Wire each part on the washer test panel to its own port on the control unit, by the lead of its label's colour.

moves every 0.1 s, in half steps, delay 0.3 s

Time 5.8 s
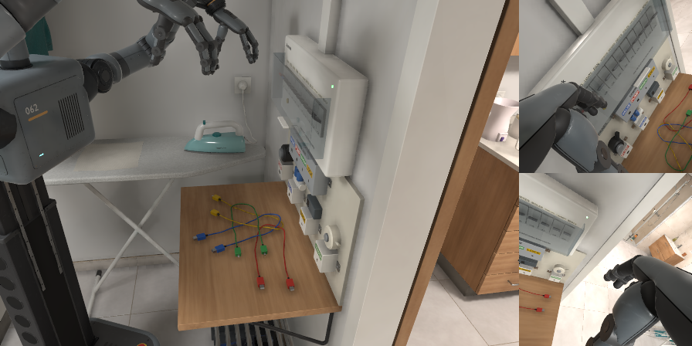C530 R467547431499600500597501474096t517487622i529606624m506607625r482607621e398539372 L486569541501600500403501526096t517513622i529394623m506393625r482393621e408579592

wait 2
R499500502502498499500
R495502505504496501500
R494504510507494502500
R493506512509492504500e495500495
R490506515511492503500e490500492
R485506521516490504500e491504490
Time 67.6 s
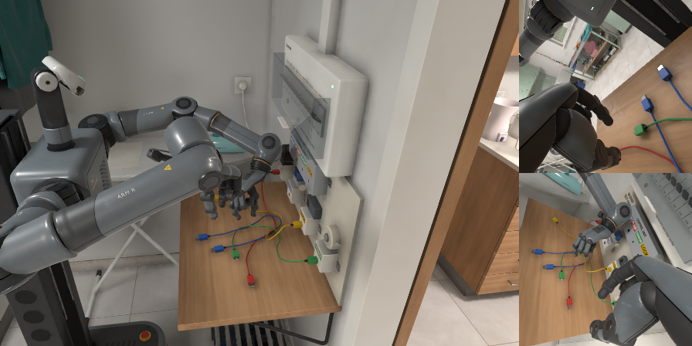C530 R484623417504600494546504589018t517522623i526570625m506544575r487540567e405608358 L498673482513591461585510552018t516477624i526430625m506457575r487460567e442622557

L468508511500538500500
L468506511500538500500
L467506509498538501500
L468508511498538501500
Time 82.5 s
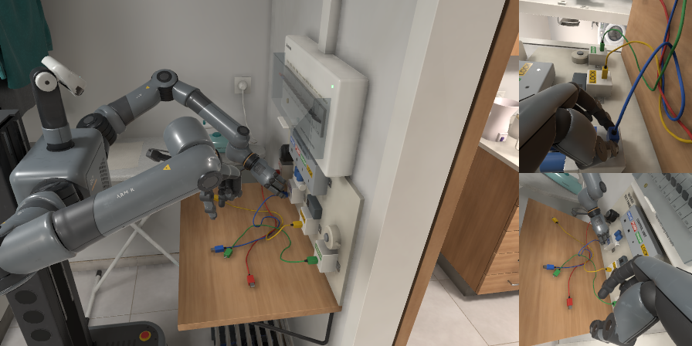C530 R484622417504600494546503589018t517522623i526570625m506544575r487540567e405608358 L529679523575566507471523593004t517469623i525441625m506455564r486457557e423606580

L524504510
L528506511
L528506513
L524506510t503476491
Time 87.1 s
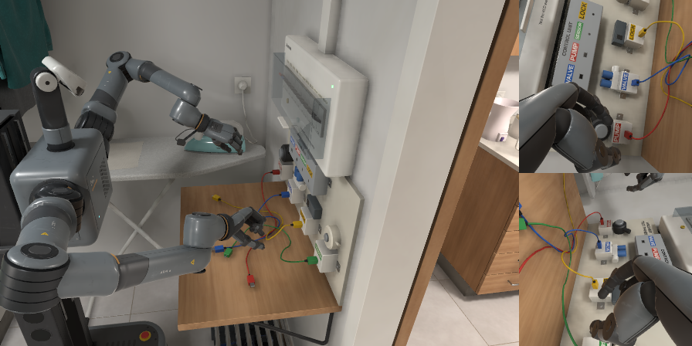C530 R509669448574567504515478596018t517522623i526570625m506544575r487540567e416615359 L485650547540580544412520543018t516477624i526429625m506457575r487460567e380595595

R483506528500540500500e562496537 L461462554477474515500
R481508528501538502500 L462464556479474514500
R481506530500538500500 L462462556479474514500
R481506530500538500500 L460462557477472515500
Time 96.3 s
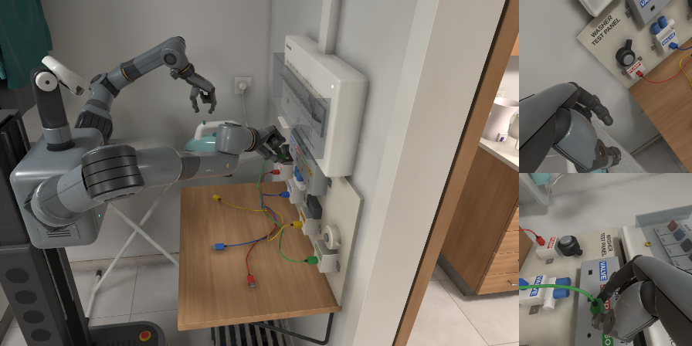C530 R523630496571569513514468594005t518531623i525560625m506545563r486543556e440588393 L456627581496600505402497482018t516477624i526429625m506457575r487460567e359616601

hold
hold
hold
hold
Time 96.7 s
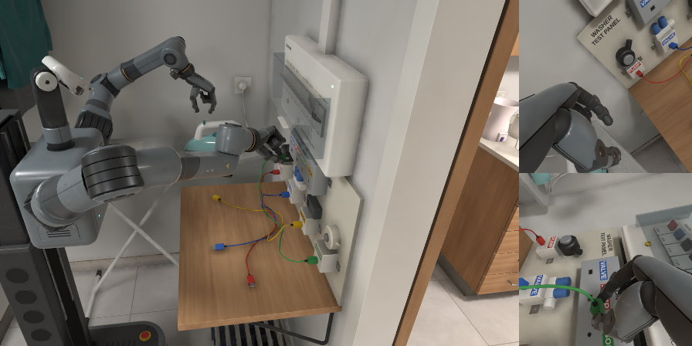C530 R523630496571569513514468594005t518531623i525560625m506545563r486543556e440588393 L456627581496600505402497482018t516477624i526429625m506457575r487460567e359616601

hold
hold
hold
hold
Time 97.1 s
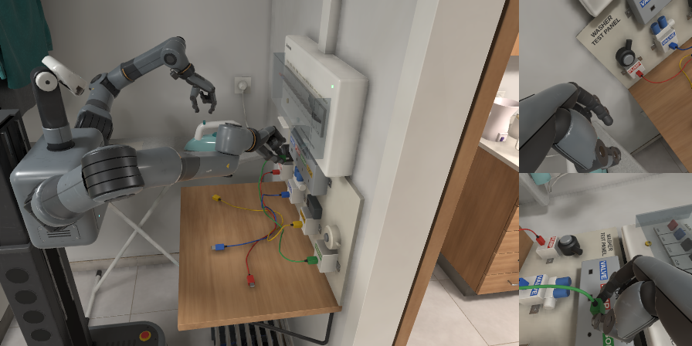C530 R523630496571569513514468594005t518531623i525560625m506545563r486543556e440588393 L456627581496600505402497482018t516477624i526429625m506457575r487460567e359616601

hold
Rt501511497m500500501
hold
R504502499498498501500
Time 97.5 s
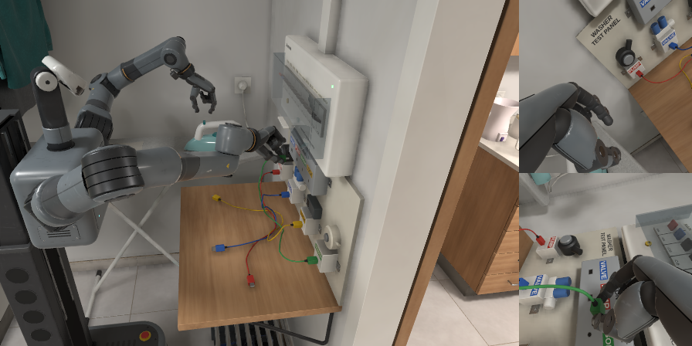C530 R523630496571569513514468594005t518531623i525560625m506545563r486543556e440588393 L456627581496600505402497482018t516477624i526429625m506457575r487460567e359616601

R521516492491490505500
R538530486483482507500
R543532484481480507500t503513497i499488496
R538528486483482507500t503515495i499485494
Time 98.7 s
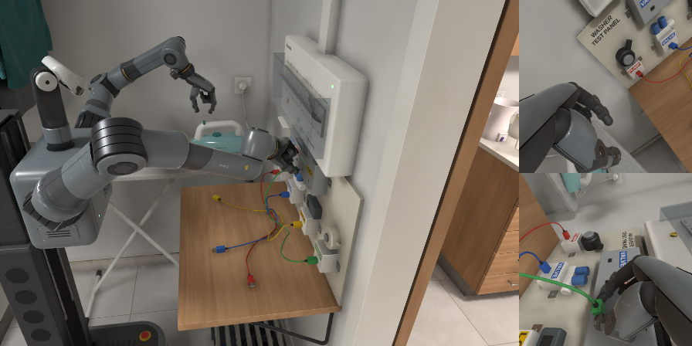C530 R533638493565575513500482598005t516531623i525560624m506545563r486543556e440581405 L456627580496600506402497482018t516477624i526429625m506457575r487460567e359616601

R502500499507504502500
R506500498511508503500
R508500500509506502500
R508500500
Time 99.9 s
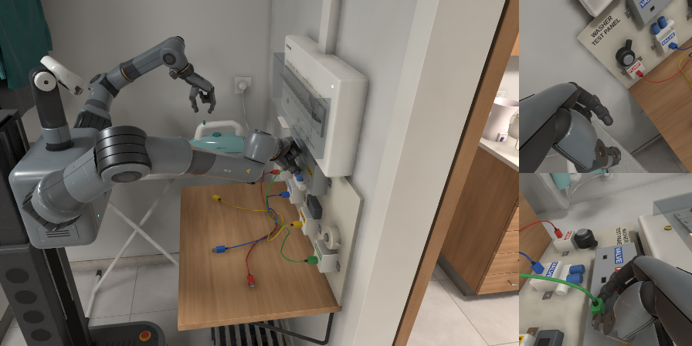C530 R535638493564575515504477597005t518531623i525560624m506545563r486543556e443584404 L455626581496600506402497482018t516477624i526429625m506457575r487460567e359616601

R512504497
R497502497
R484498496
R485498498
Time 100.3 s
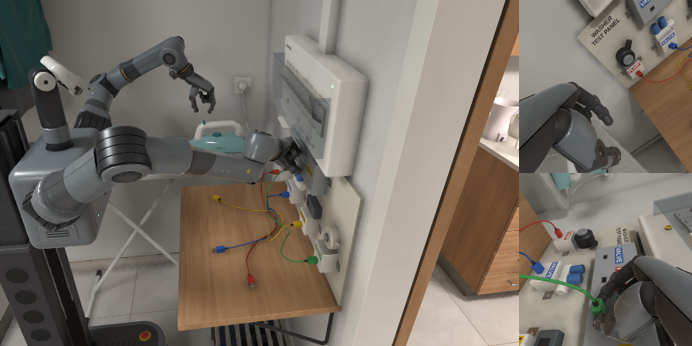C530 R535638493564575515504477597004t516531623i525559624m506545564r486543556e443584404 L455626580496600506402497482018t516477624i526429625m506457575r487460567e359616601

Rt506518494i499484493m500500499
Rt506510498i499491497
hold
Rt505511497
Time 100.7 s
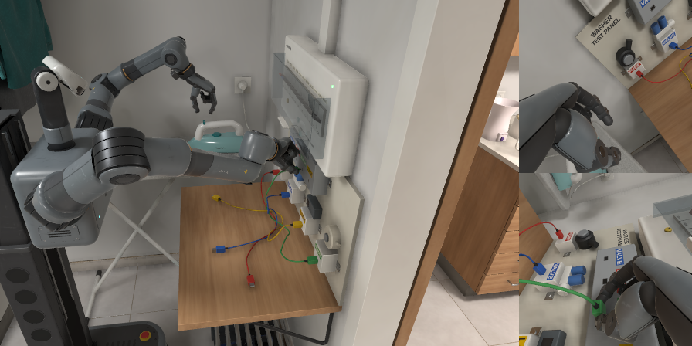C530 R533638493565575515504477597004t514532623i525559624m506545564r486543556e441584401 L456627581495600505402497482018t516477624i526429625m506457575r487460567e359616601

hold
hold
R502498499498500499500
R504498501496500499500
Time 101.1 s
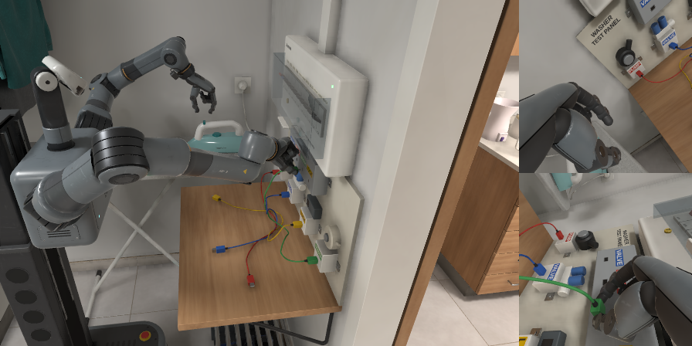C530 R533638493565575515504477597005t517531623i525560625m506545563r486543556e441584401 L456627581496600505402497482018t516477624i526429625m506457575r487460567e359616601

R507500502
R507502502
R509502502
R510500499
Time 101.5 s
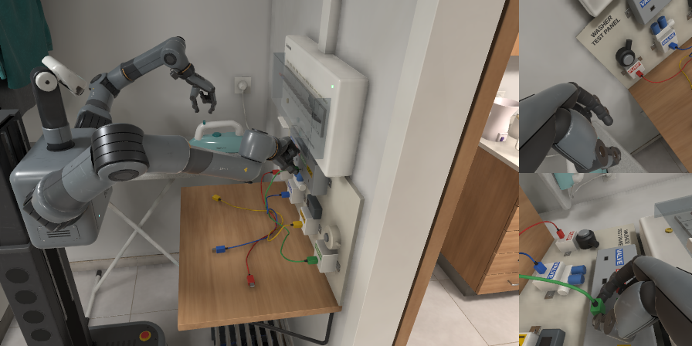C530 R533637493565575514504479598005t517531623i525560625m506545563r486543556e441583403 L456627581496600506402497482018t516477624i526429625m506457575r487460567e359616601

R512502499t502512496i499488495m500500501
R515504500t502515495i499485494
R514506498t502518494i499483493
R512504497t502521493i498482492
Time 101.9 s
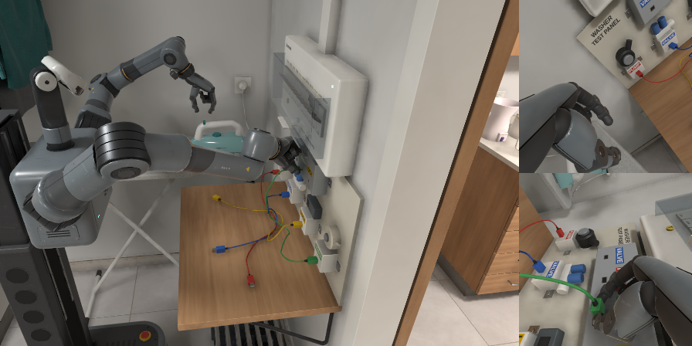C530 R535637493565575514504479598005t518531623i525561625m506545563r486543556e442583405 L455626581496600506402497482018t516477624i526429625m506457575r487460567e359616601

Rt502523492i498479491
Rt503525491i498477490
Rt504525491
hold
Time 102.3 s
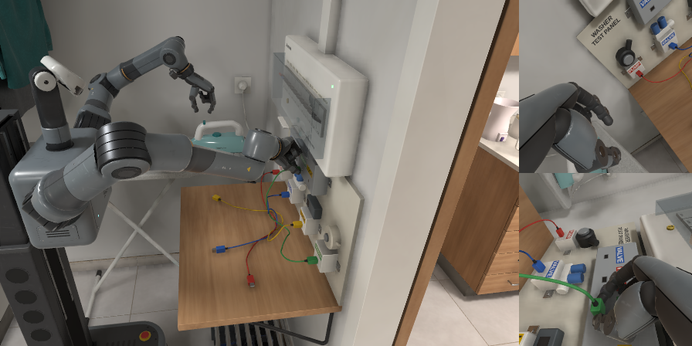C530 R535638493565575514504479598004t517531623i525560624m506545564r486543556e442583405 L455626581496600505402497482018t516477624i526429625m506457575r487460567e359616601

hold
R516506498
R522508498
R526508497
R528510496
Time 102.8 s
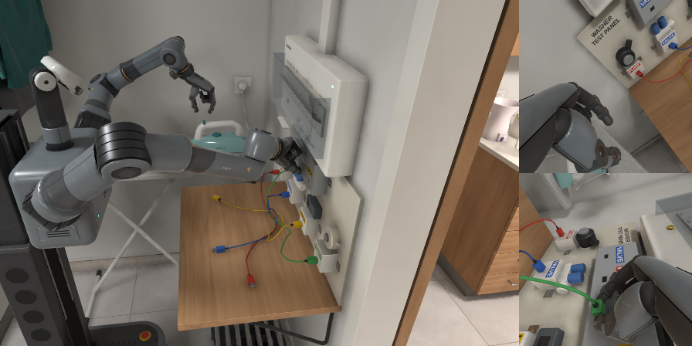C530 R535638493565575514504479598004t515531623i525559624m506545564r486543556e442583405 L455626581496600505402497482018t516477624i526429625m506457575r487460567e359616601

R529512498
R528512496
hold
R519506495
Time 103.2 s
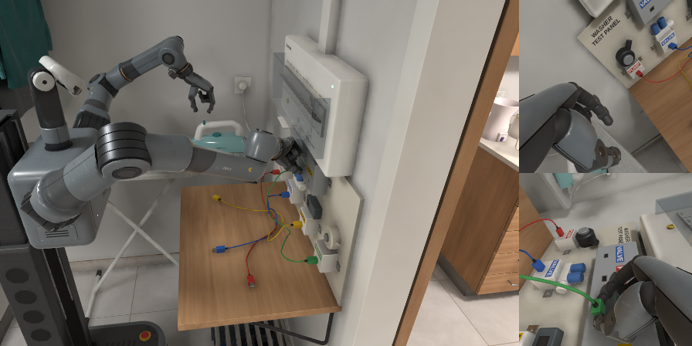C530 R536638493565575514503478598004t516531623i525559624m506545564r486543556e443584406 L454626580496600506402497482018t516477624i526429625m506457575r487460567e359616601

R512502497
R504496499
R502496499
hold
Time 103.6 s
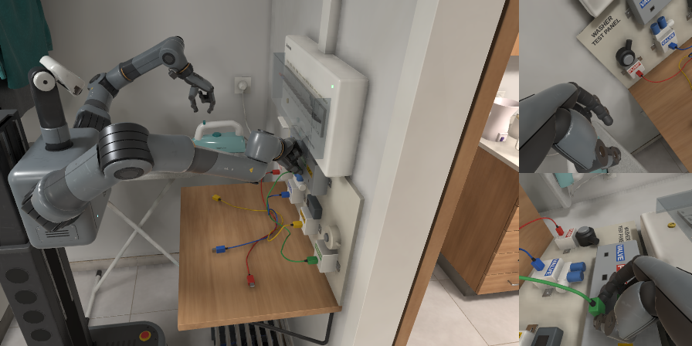C530 R537638493565575514503479598004t515531623i525559624m506545564r486543556e444584406 L454626581496600505402497482018t516477624i526429625m506457575r487460567e359616601

hold
hold
Rt504520493i498482492
Rt501508498i499493498
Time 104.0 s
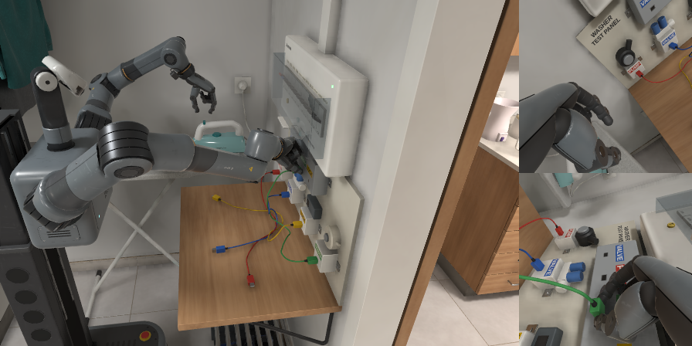C530 R536638493565575514504479598004t515531623i525559624m506545564r486543556e443583406 L456627581496600505402497482018t516477624i526429625m506457575r487460567e359616601

Rt500499500i500501500
Rt500499500i500501500
Rt500498500i500502500
Rt500498500i500502500
Rt500497500i500503500
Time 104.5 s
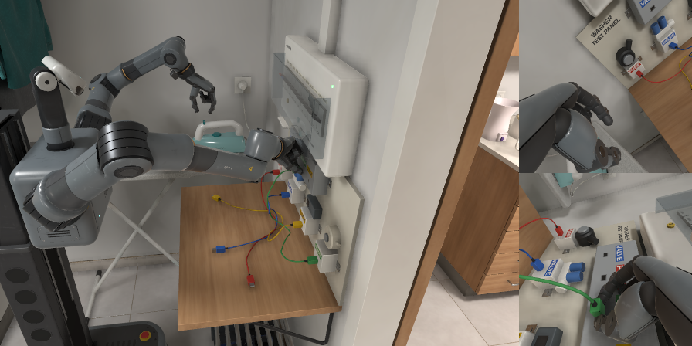C530 R536638493565575514504479598006t514530623i525560625m506545564r486543556e443583406 L455626581496600505402497482018t516477624i526429625m506457575r487460567e359616601

hold
hold
hold
hold
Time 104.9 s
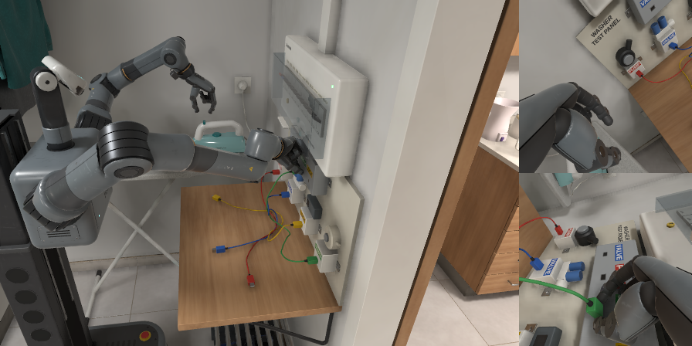C530 R537637493565575514504479598010t514527623i525563625m506545564r486542556e443583406 L456627581496600505402497482018t516477624i526429625m506457575r487460567e359616601

R492502500499504498500
R483504498501506496500
R477504498500506494500t501500500m500499503r500499503
R474502497500506494500t502500500i500501500m500500506r500499505
R475502499500506494500m500500506r500499505
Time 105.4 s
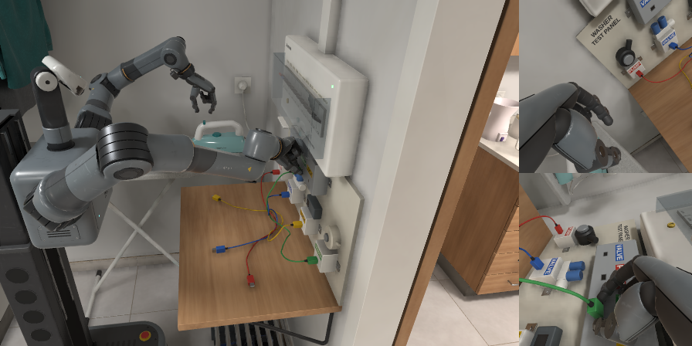C530 R536638493566574512506479598012t514526623i525564625m506545564r486543556e442583405 L456627581496600505402497482018t516477624i526429625m506457575r487460567e359616601

R477504498501506496500i500502500m500500506r500499506
R485502500501504498500m500500505r500499505
R496500499m500499504r500499505
Rm500499503
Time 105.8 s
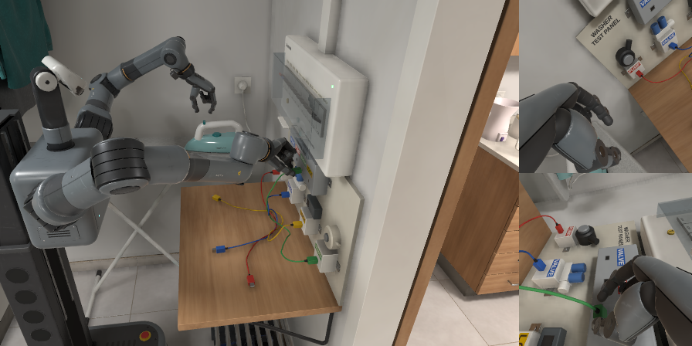C530 R531638493570571509509478597012t516527623i525565625m506545569r487541561e442587398 L456627581496600505402497482018t516477624i526429625m506457575r487460567e359616601

hold
Rm500500501
hold
R498498501
hold
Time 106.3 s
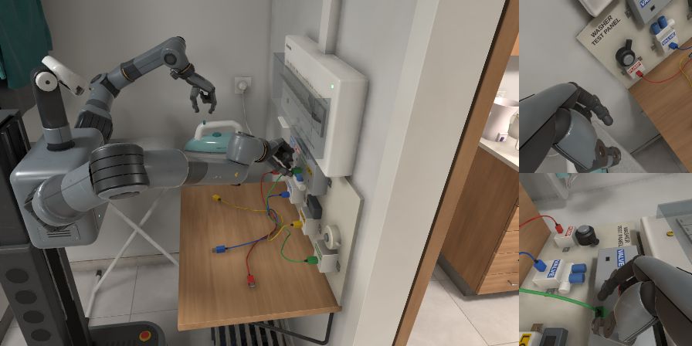C530 R530638492571570509510478597012t516527623i525566625m506543575r487540567e442588396 L456627581496600505402497482018t516477624i526429625m506457575r487460567e359616601

hold
hold
R500506500493502498500t501504500i500496500
R498512501489502497500
Ri500496500
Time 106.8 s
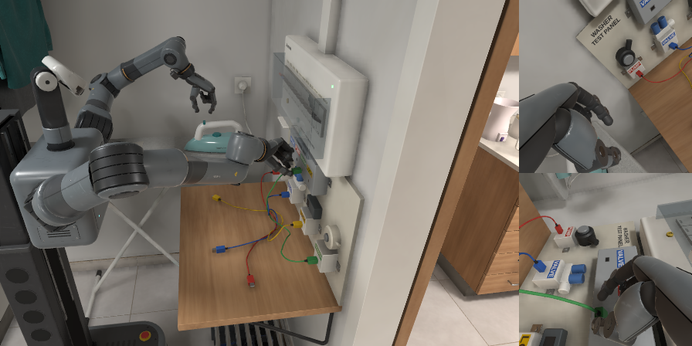C530 R529638493570570509510478597012t516527623i525566625m506544575r487540567e442588396 L456627581496600505402497482018t516477624i526429625m506457575r487460567e359616601

R500502500498500501500t500503500i500496500
Rt500503500i500496500
hold
R499500502t500501500i500499500
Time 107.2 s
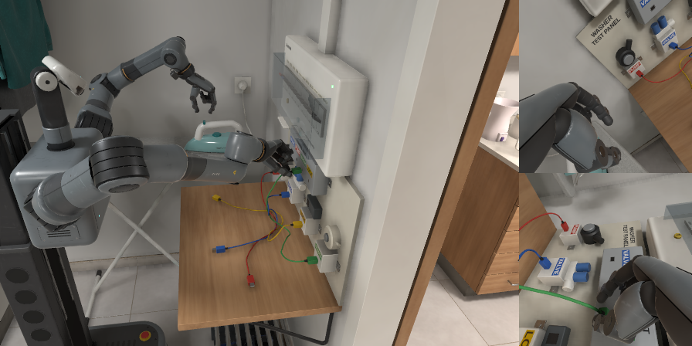C530 R529640493571570505511482598006t517530623i525562625m506544575r487540567e442586398 L456627581496600505402497482018t516477624i526429625m506457575r487460567e359616601

R499500504t500505499i499494498m500500499r500500499
R505500503t500500501i500499500m500501500r500500501
R515498500t500504499i499496499m500500499r500500499
R518498499t501512496i499489496m500500498r500500498
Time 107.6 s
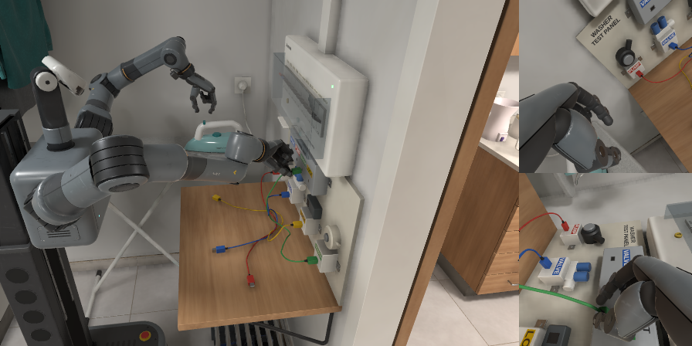C530 R529640493571570505511483598002t517533623i525559625m506544575r487540567e442586398 L456627581496600506402497482018t516477624i526429625m506457575r487460567e359616601

R524496497t502520492i499482491m500500497r500500497
R532498497t501522492i498481491m500500497r500500497
R538502494t501520493i499483492m500500497r500500497
R539504491m500500497r500500497
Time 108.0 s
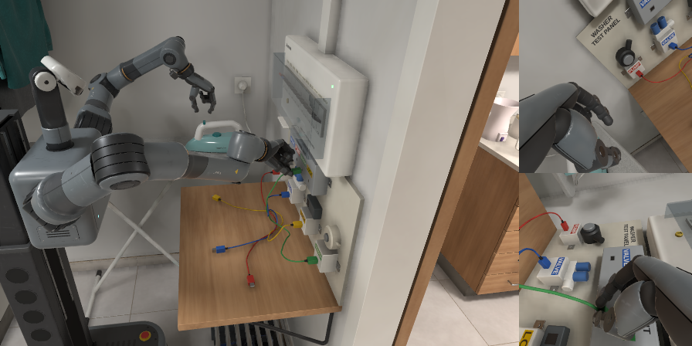C530 R530640493571570505510483598000t518535623i524554623m506544573r487540565e442586400 L455626580496600506402497482018t516477624i526429625m506457575r487460567e359616601

R537508492t501517494i499484492m500500497r500500497
Rt500514495i499486494m500500497r500500497
R533506493t500512496i499488495m500500497
R523504494t499510497i499490496m500500497r500501497
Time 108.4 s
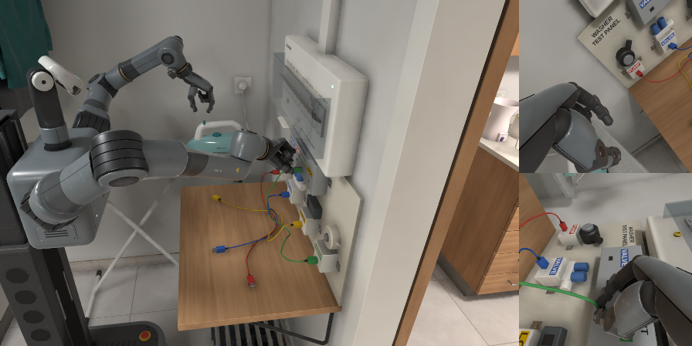C530 R531639494571570506509483598000t519537622i524554624m506544570r487540562e443585402 L454626580496600506402497482018t516477624i526429625m506457575r487460567e359616601

R509502493t499509498i499491497m500500497
R501500496t499507498i499493497
R494498500t499505499i499494498m500501498r500501499
R494498500t500503499i500495498r500502499
Rt500501500i500497499m500500501r500501501
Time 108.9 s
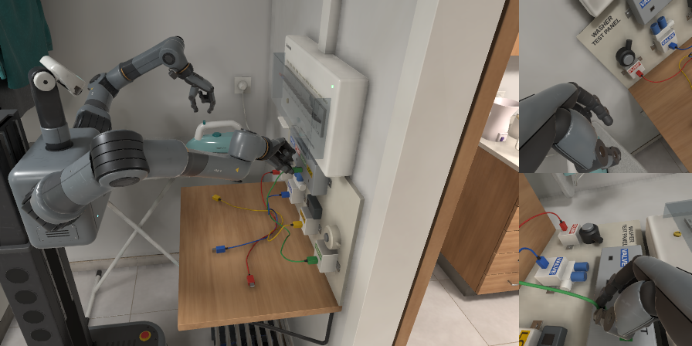C530 R531639493571570505510483598000t518537622i524555624m506544565r487541558e442585400 L455626581496600505402497482018t516477624i526429625m506457575r487460567e359616601

Rm500499503r500500502
Rt501500500i500498500m500499504r500499503
R498498501i500499500m500500504r500499503
Rm500500503r500499503
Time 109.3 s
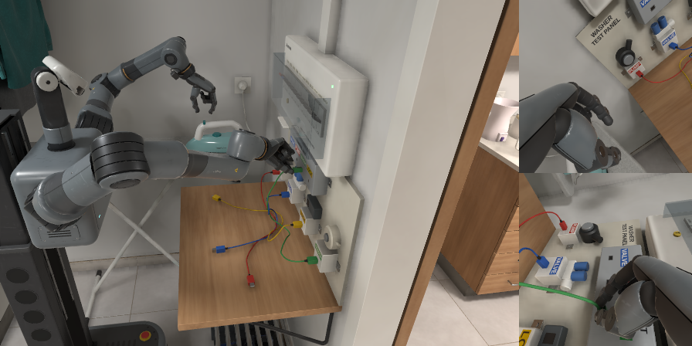C530 R530639493571570505511483598000t516537623i524555624m506545564r486543557e442585400 L456627581495600505402497482018t516477624i526429625m506457575r487460567e360616601

R498498501m500500503r500499503
Rm500500503r500499503
hold
hold
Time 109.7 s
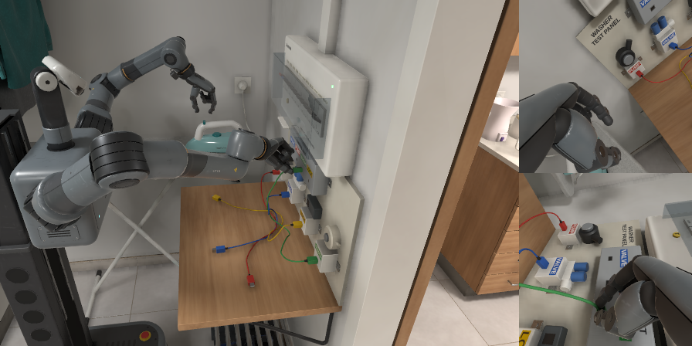C530 R530639493571570505511483598000t517536623i524555625m506544569r487541561e441585400 L456627581496600505402497482018t516477624i526429625m506457575r487460567e359616601

Rt500499500i500501500m500500501r500500501
Rt500496500i501505500m500500502r500500502
Rt500492501i501510501m500500503r500500503
Rt500492501i501510501m500500503
hold
Rt500497500i500503500
hold
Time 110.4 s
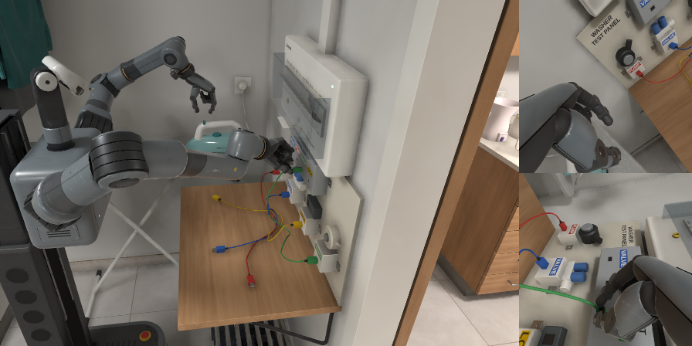C530 R530638493571570505511483598002t517533623i525559625m506544573r487540565e441585400 L456627581496600505402497482018t516477624i526429625m506457575r487460567e359616601

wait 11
Rt500496500i500504500
hold
hold
hold
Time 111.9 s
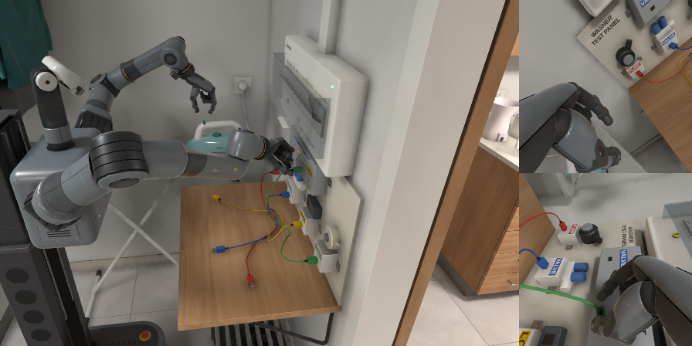C530 R530638493571570505511483598012t517527624i525566625m506544575r487540566e441585400 L456627581496600505402497482018t516477624i526429625m506457575r487460567e359616601

hold
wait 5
R491492496 L503508482500490500500
R474478495 L510522454502476501500
R453466488500502506500 L516532431503468503500
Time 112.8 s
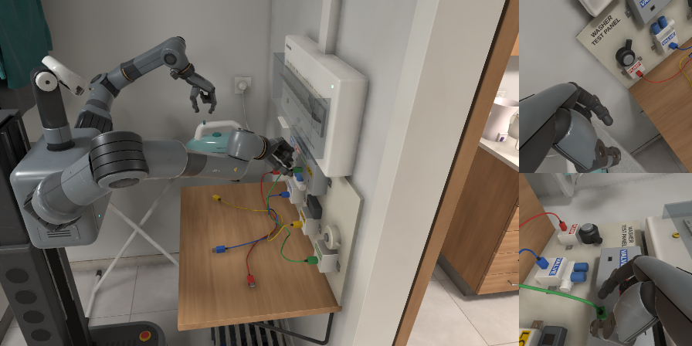C530 R530638493571570505511483598017t517523624i526570625m506544575r487540566e441585400 L456627581496600505402497482018t516477624i526429625m506457575r487460567e359616601

R438456478500506515500 L518536422503464503500
R442460470498508517500 L514532436504470501500
R460476469500506515500 L507522459502480499500
R475490470499506511500 L505514474500486500500
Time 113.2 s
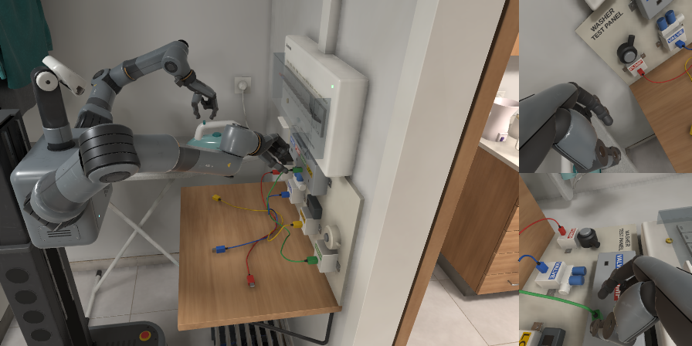C530 R524634492570571504511483598017t517523624i526570625m506544575r487540566e436579399 L458631572493600506406495467018t516477624i526429625m506457575r487460567e363610600

R481498470498506509500e467486493 L508512475501488502500
R481500470498504509500 L508512475501488502500
R477500469499502511500 L507512473500488500500
R467498455500506515500e500540423 L508518462502482501500e535460478
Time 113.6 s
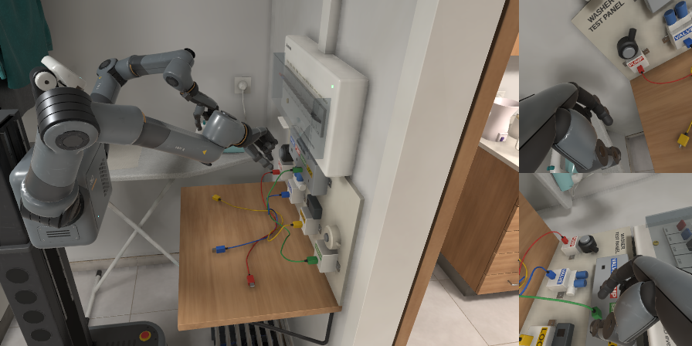C530 R514628486563578502517484597017t517523624i526570625m506544575r487540566e420567403 L460636561491599506413495451018t516477624i526429625m506457575r487460567e371601598

R452494432499510519500e490564395 L514528444503472503500e561438458
R443490412500510523500e481580387 L518534429503466503500
R439490405501510527500e474586397 L518536420504464501500
R439490405501512527500e470588415 L518536422504462501500
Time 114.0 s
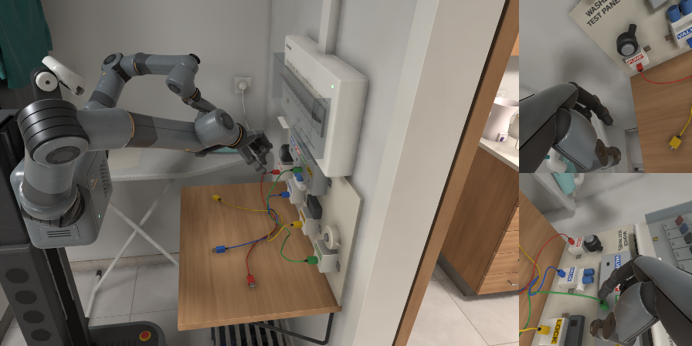C530 R509628478556583500522485597017t517523624i526570625m506544575r487540566e418571391 L462640555489599506419495442018t516477624i526429625m506457575r487460567e378595595

R438490411499512527500e466582430 L517536427502462501500
R439490413499512525500 L518538429503464503500
R440490411499512525500 L518538429503464503500
R451490404499512527500 L517538427502464501500
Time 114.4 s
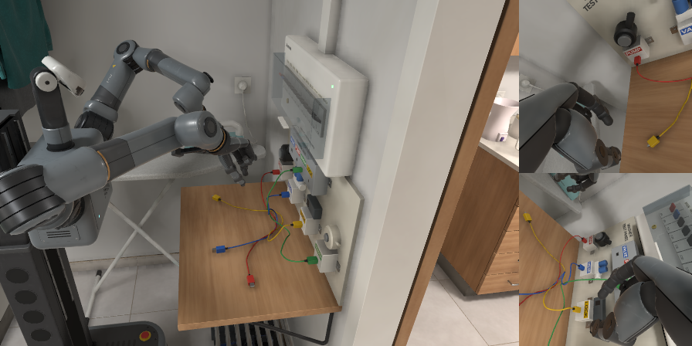C530 R495627458541591497531489594017t517523624i526570625m506544575r487540566e412590369 L466647539486599505438495422018t516477624i526429625m506457575r487460567e397581580

R471490396500512529500 L519536424502464501500
R497488397500512529500 L519538426502464501500
R522488405499510525500 L520538428502464501500e558524418
R526492430499508519500 L520538428503464503500e552530417
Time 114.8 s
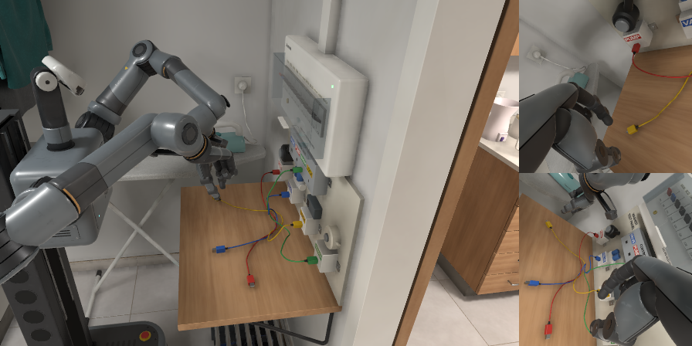C530 R482625439523597495540496592017t517523624i526570625m506544575r487540566e403605358 L470656522482598503462496407018t516477624i526429625m506457575r487460567e416579562

R514496469 L518538429503464503500
R504498493 L517538427502464501500
L515536427502464501500
L515536427501464502500
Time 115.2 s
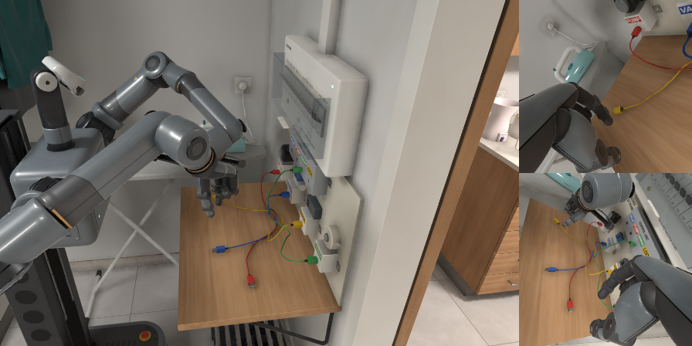C530 R483623419505600494545503589017t517523624i526570625m506544575r487540566e402608357 L474664506479598500490498401018t516477624i526429625m506457575r487460567e429584544

L517538427501464502500
L516542431502464501500
L514546438502466501500
L509554456502466501500
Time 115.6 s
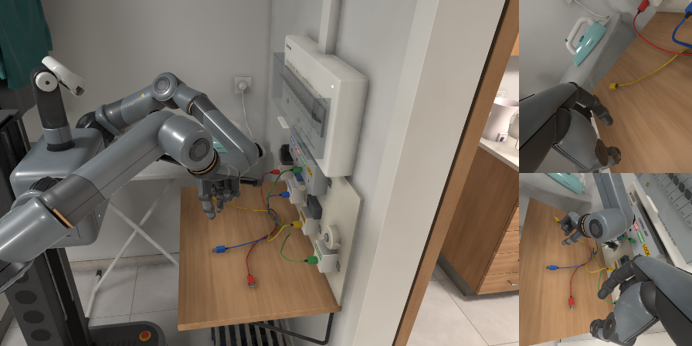C530 R483623418504600494546504589017t517523624i526570625m506544575r487540566e402607357 L478672490477597496518500402018t516477624i526429625m506457575r487460567e439596528

L500562479502468501500
L499550496500476500500
L500524500
hold
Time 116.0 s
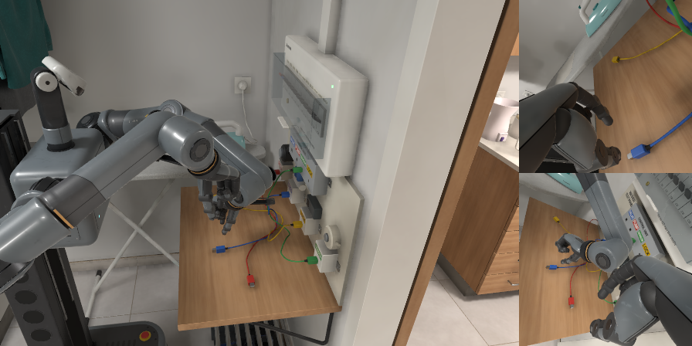C530 R483623418504600494546504589017t517523624i526570625m506544575r487540566e402607357 L481682476477597493543504410018t516477624i526429625m506457575r487460567e443613515

L498498501500500500500
hold
L498512501
L493534498500502500500
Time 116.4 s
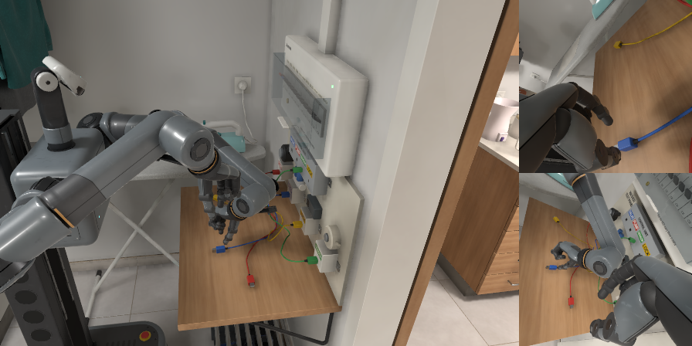C530 R484623418504600494546504589017t517523624i526570625m506544575r487540566e402607357 L481689475477597490553504415018t516477624i526429625m506457575r487460567e444619514

L493544496e499516490
L495540497500502500500
L498530499
L498524501
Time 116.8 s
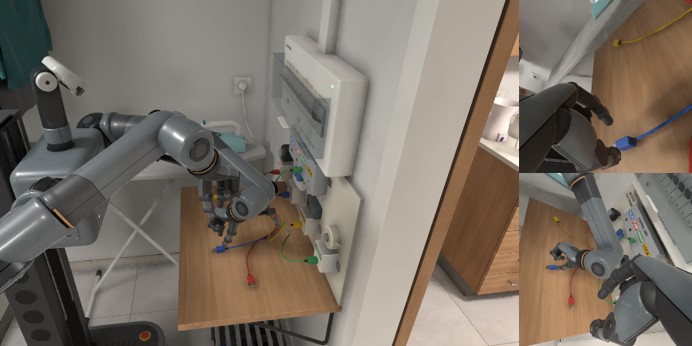C530 R483623418504600494546504589017t517523624i526570625m506544575r487540566e402607357 L480693475477597491552504415018t516477624i526429625m506457575r487460567e444620514

L501516502
hold
hold
hold
